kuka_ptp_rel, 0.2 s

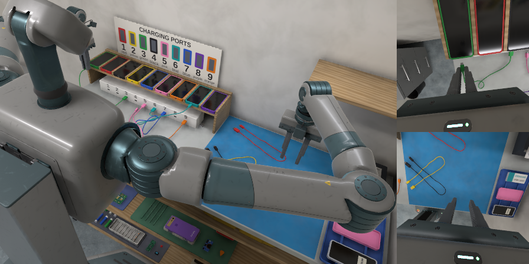R joints 96 77 -92 111 93 -94 35, 500 -489 1098, 0 0 -100, -1 -100 0, 40. L joints 86 56 -96 59 93 -81 3, 675 586 989, -1 -1 -100, 0 -100 1, 11. Torso joints 809. Base. Camera -280 -501 1839, 66 31 -68, 47 -88 6

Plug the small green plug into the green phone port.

R: PTP_REL {A1 -0.02, A2 -0.02, A3 -0.01, A4 -0.07, A5 0.00, A6 0.01, A7 -0.04}
L: PTP_REL {A1 -0.26, A2 -0.32, A3 0.09, A4 -0.60, A5 0.00, A6 0.14, A7 -0.27}
L: GRIP(5.3)
